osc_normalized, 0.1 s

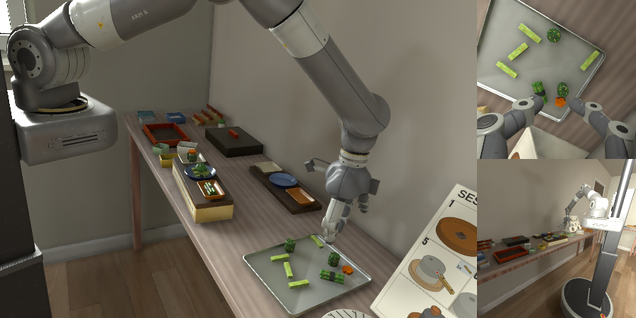R 488 -482 112, 0 0 -100, 98 19 0, 36, tips 0 -31 176, 30 124 158, 0 29 178, -30 125 157. Base. Camera -198 -781 580, 67 62 -40, 70 -70 9

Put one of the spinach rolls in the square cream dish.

[0.025, -0.005, -0.053, 0.002, -0.001, 0.089, 0.52, 0.000, 0.000, 0.000, 0.000, 0.000, 0.000, 0.000, 0.000, 0.000, 0.000, 0.000, 0.000, 0.000, 0.000, 0.000]
